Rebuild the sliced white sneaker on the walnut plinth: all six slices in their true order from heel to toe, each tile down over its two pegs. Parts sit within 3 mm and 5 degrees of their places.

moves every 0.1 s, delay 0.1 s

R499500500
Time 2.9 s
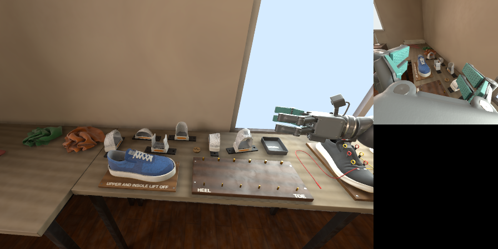C533 R568560351410507543543527586112e686566226

R497501502
R495502505500499499500
R490506511500498496500
R484510518499497495460
R478514526499496493500
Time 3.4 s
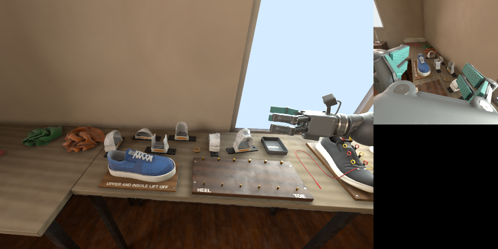C533 R564563356409511540542525587102e684557233

R472518532499495491500
R469521536499495490500
R467522538500494489500
R466522539500494489500e471468562
R466522540500494489500e467472561
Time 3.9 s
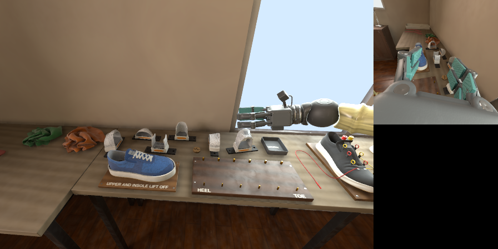C533 R547574375409529530536519592072e672535265

R467523540500494489500e463473559
R467522539500495489500e460475556
R466522539501495488500e457478554
R467522539501494488500
R468522540501494489500
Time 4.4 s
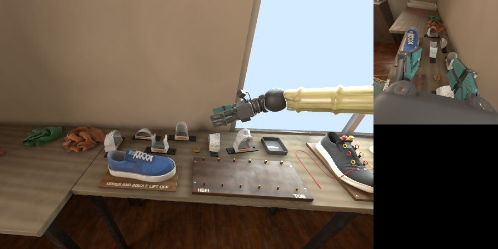C533 R529587397414548518527512596072e649523296

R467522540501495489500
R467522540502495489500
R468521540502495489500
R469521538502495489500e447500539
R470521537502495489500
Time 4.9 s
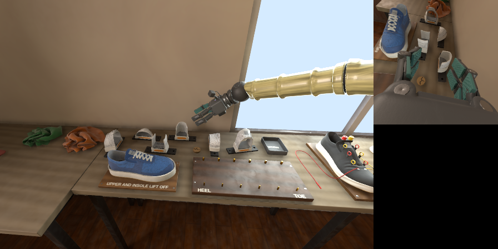C533 R511600419424564510517505598072e619520321

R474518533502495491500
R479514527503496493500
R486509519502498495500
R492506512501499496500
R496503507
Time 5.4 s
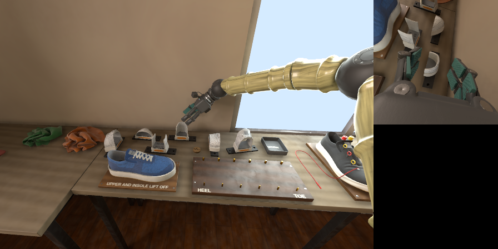C533 R500607432432573506510501600072e599523333

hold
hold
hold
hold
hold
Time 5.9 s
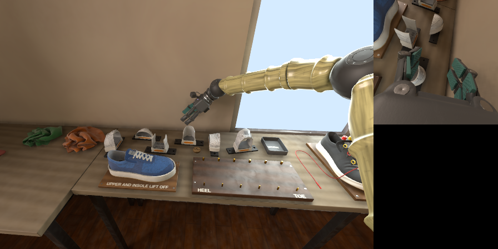C533 R500607433432573506510501600072e598523334

hold
R500495500
R500489499
R501484497
R504483494
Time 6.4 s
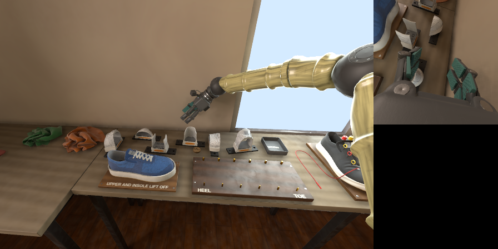C533 R500603432432573507510500599072e598520332

R510492488500501500500
R515503483
R518511480500501500500e523497488
R518514481500502500500e523500489
R513511485
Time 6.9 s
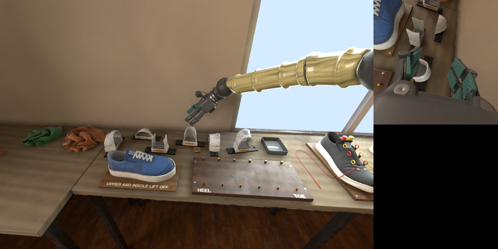C533 R508605424432573509513500599072e608517326

R508507490
hold
R500501499
hold
hold
R498503500
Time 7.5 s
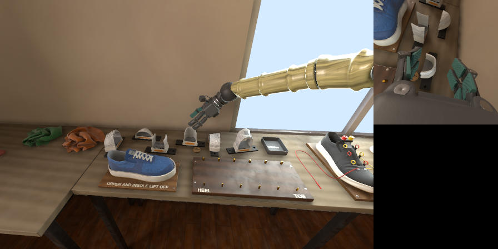C533 R510607421432573509513500599072e611517324

R496509500500500501500
R493517500500500502500
R491524500501500503500
R491532499501500504500
R492535499500500504500
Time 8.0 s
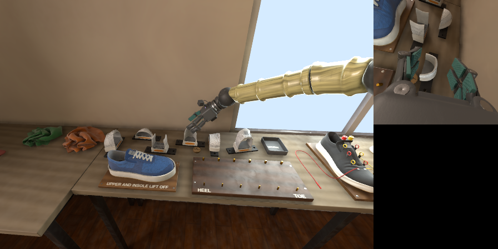C533 R507616421430571509513500599072e611525329

R496535500e506529511
R498530500501500502500e506525508
R499523499e504518506
R499518499e501513505
R499511500e500508503
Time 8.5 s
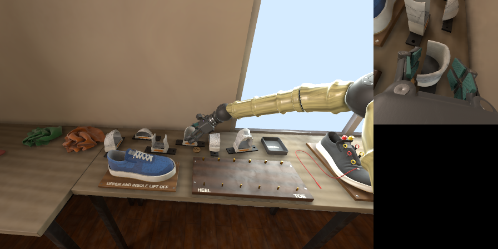C533 R505632421427568509512500599072e613537333

R500508500
hold
hold
hold
R499500499
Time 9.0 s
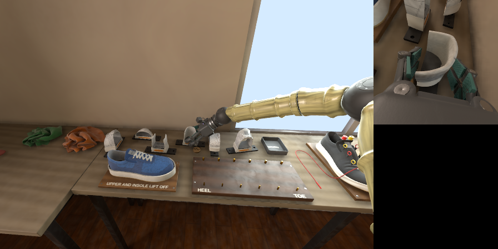C533 R505635421427568509513500599072e614538334

R499500499500500500460
R500500500500500500460
R500499500500500500460
R500500500500500500460
R500500500500500500490
R500500500500500500490
R500500500500500500490
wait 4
R499495499
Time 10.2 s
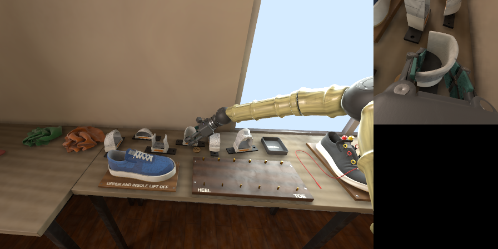C533 R505635421427568509512500599053e614538334

R499488499
R500478499500499500500
R501468497500497500500
R502460491500492500500
R503456482500486500500e506485490
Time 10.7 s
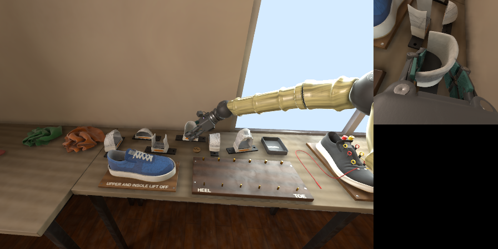C533 R505621419426568505507500600053e614530330

R505461474500479500500e508492492
R508470468499473500500e506500497
R509480465499469500500e503506501
R509488464499468500500
R509494462499468500500
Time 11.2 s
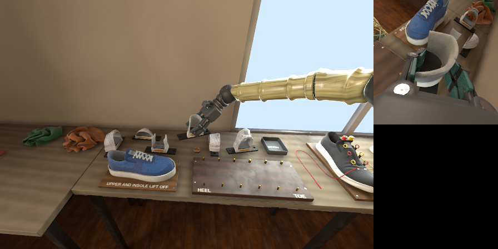C533 R510607401433568470458500591053e617529328

R509498462500468500500
R509501463500467501500e492507508
R509503464499467500500e490507509
R510506464499468499500e488505509
R509507463499468500500
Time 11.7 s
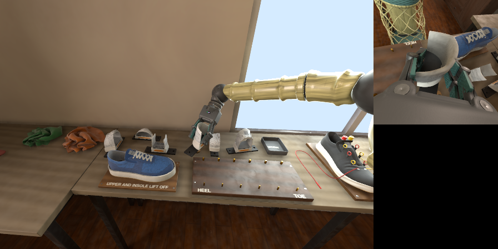C533 R515608381462568437414499551053e612531331

R509510465499470500500
R508515470500473499500
R506520477500479499500e492508507
R504524484500485500500
R503525491499492500500
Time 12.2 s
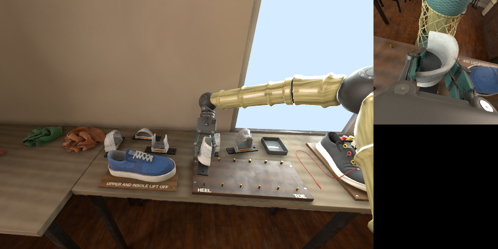C533 R519616366493568427400500510053e608534335

R501521497
R499515499
R500509500
R500504500
hold
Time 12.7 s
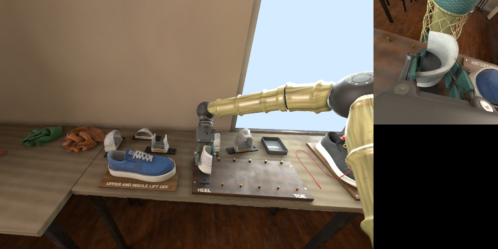C533 R519624366495567426400500507053e606537337

hold
hold
R500501500501500501500
R500502500
R500504500
R500505500
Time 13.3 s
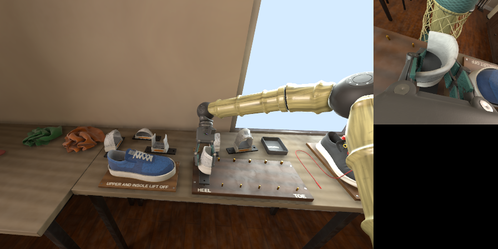C533 R519625366494568427400499507053e607537337

R500505500
R500505500
R500505500e501506502
R500505500
R500505500
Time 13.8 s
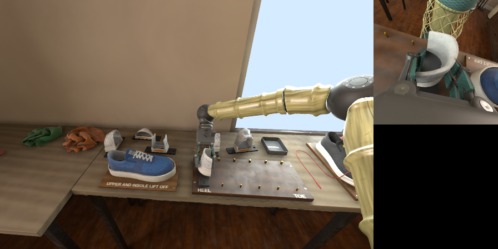C533 R520628366494568427400499507053e607540337

R500505500
hold
hold
hold
hold
R499500499500500500510
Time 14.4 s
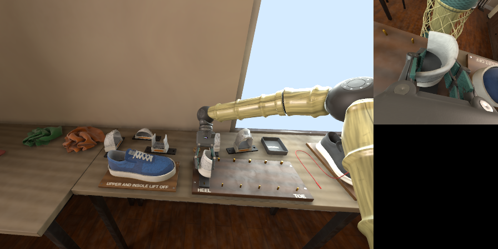C533 R520630366494568427400499507053e607540338

R499500499500500500505
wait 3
R500500500
hold
hold
R500496500
R500491500
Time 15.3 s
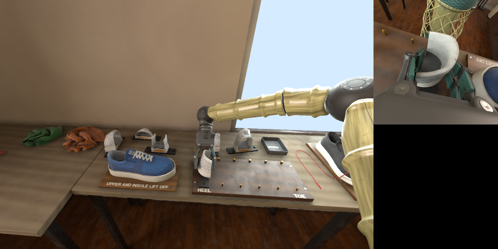C533 R520630366494568427400499507058e607540338

R500484500
R499477500e502490495
R499469500e503486493
R500461500e503481491
R496453502500503500500e503478489
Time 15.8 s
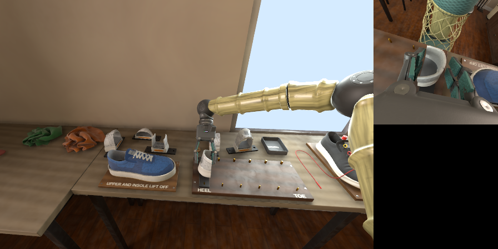C533 R519617366494568427400499507058e608532334

R491451506500508500500e501478489
R484458512500515499500e500481491
R477468518501521499506e499486493
R471481522501527500500
R467491525501530500500
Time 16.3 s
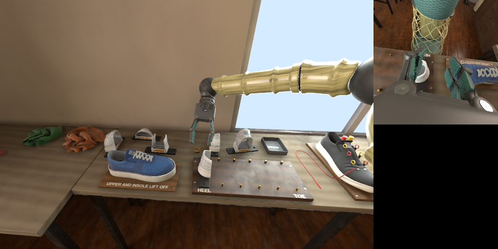C533 R511595372476569432406500534063e608523330

R466499527501532500500
R465505527501533499500e500495498
R466509527501533499500
R467512528501533499500
R467514527501533499500
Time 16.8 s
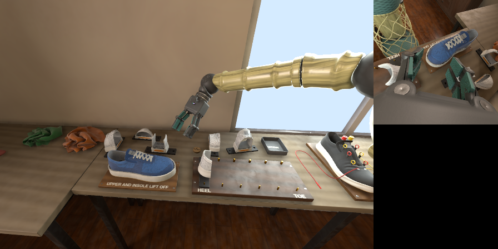C533 R492596387443571458441501581064e605519329

R466514527502532499500
R468516526501531499500e481486499
R470518526501531499500e476486500
R475518522501526499500e474487501
R480517516501520499500e475489502
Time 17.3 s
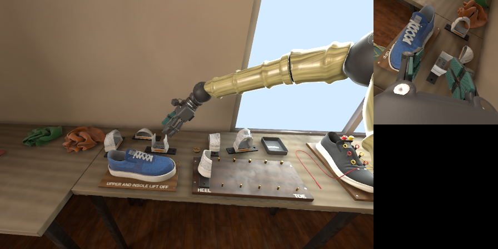C533 R475604401431573496495501600064e593511329

R488515510501513499500e482494502
R494512505501507499500
R498508502
hold
hold
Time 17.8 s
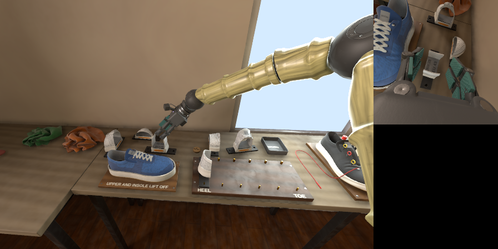C533 R471610405432573508512500599064e587510330

hold
R497505500500500501500
R494511500500500502500
R492521501500500503500
R490529501501501504500
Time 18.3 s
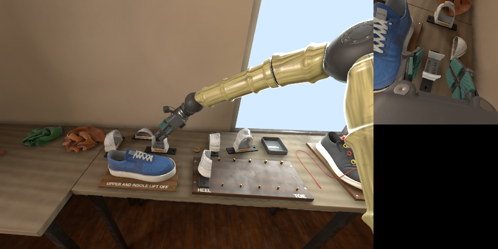C533 R468615405431572508511500599064e587514333

R492535500501501504500
R495535500500500504500
R497530500500500503500
R499523500
R500515499e504514505
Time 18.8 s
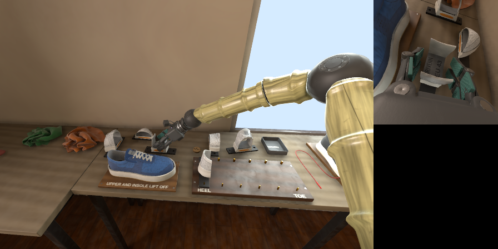C533 R466632405427567509512500599064e589529340

R500509500
hold
hold
R499499499
hold
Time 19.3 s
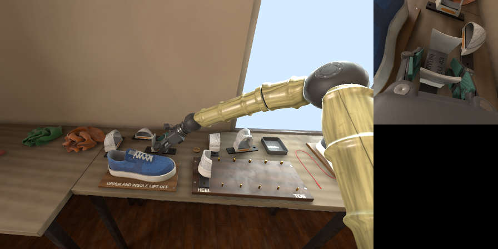C533 R466635406427567509512500599064e590532341

R500500500500500500460
R500500500500500500460
R500500499500500500460
R500500499500500500460
R499500500500500500490
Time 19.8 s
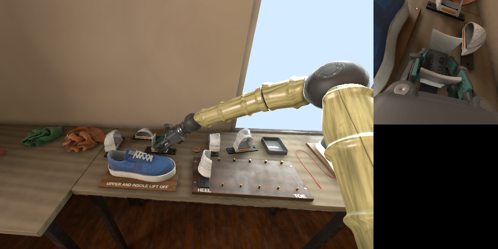C533 R466635405427567509512500599045e590532341

R499500500500500500490
R500500500500500500490
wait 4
R499498500
R499495500
R500489500
R500484500
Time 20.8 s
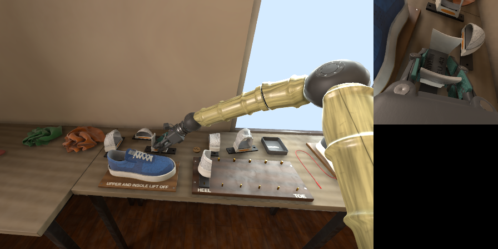C533 R466633405427568509512500599045e590530340

R500480500
R500476500
R500470500
R500467499
R500469499
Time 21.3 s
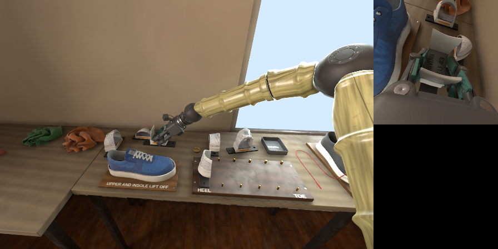C533 R466618405427568509512500599045e590520335

R499474500
R499483500
R500489500
R500495500e504501500
Re504503501
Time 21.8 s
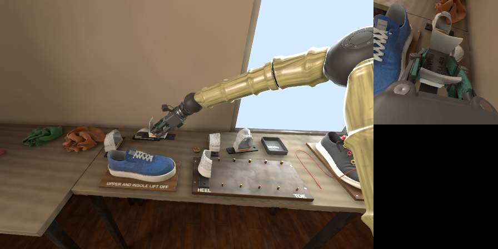C533 R466610405427568509512500599045e590515332

hold
hold
B500500499
B500500490
B500500473
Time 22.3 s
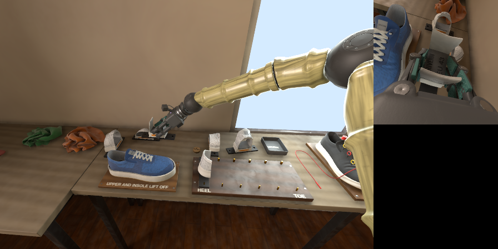C533 R466610405427568509512500599045e590515332

R502499500 B500500456
R504498500 B500500445
B500500441
B500500444
B500500454
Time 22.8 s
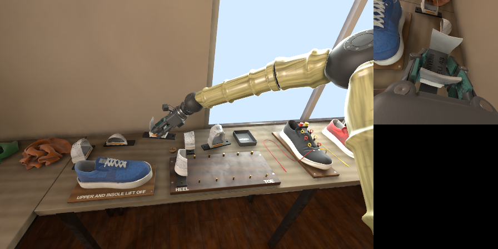C533 R466610406427567509512500599045e591516332

B500500470
R498501500 B500500487
R496501500
R497500500
hold
